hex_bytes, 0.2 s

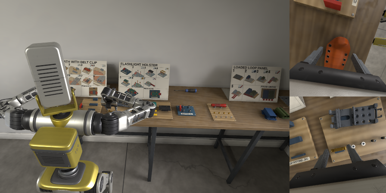R -213 875 1003, 3 94 35, 100 0 -8, 58. L -585 896 1017, 22 98 0, -1 0 -100, 91. Base. Camera 916, 2 60 80, 100 -4 0

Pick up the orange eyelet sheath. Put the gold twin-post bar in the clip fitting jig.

7E47FE85E8008008007A27EF8018708008008002C3800800800
